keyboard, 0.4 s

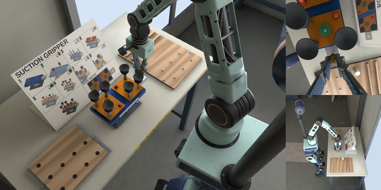R -9 858 732, 0 100 0, -78 0 63, 17. Base. Camera 1794, 0 82 57, 100 0 0

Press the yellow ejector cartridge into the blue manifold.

> f10 x17
